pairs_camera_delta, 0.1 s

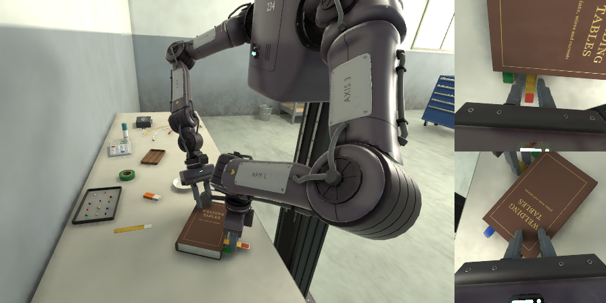R -75 171 773, 22 98 0, -84 19 -51, 28. L 19 258 668, -6 90 43, 22 -41 89, 25. Base. Camera 541, 5 -90 -43

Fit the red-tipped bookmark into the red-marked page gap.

R: position x=-4 y=+11 z=+10 rotation rx=+1.4 ry=-0.2 rz=+0.9 grip=-1 | L: position x=+19 y=+5 z=-2 | base forward=+0 left=+0 turn_left=+0.0
